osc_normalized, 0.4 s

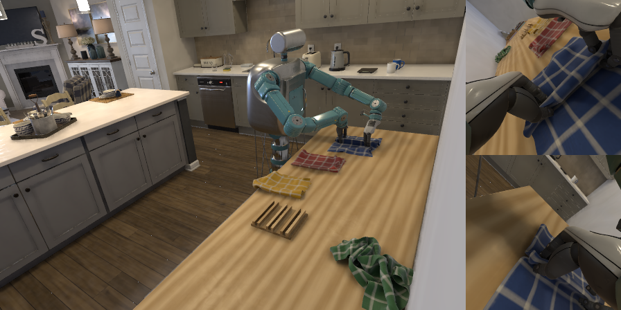R 410 -8 876, 0 0 -100, 2 100 0, 1, tips 14 33 125, 20 49 125, 5 50 125. L 556 -13 877, 0 0 -100, 2 100 0, 1, tips 15 -35 125, 22 -51 126, 4 -52 126. Base. Camera 883 -1659 1616, -56 71 -43, 81 57 -11

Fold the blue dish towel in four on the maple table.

[-0.004, -0.004, 0.013, 0.000, 0.000, 0.000, 1.00, 0.000, 0.000, 0.000, 0.000, 0.000, 0.000, 0.000, 0.000, 0.000, 0.002, -0.001, 0.013, 0.000, 0.000, 0.000, 1.00, 0.000, 0.000, 0.000, 0.000, 0.000, 0.000, 0.000, 0.000, 0.000, 0.000, 0.000, 0.000]
